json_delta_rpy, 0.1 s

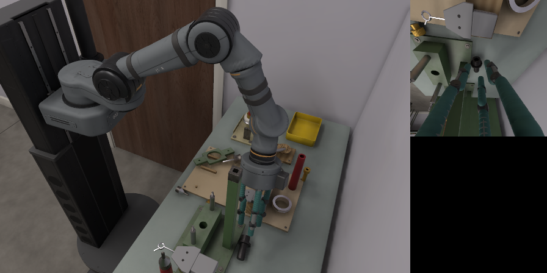R 612 -121 70, 5 -35 -93, 70 68 -22, 40. Base. Camera 654 -574 805, -26 68 -68, 93 36 0

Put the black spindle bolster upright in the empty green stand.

{"arm": {"position": {"x": -0.8, "y": -1.8, "z": -2.5}, "rotation": {"roll": -1.5, "pitch": -0.6, "yaw": -2.7}}}
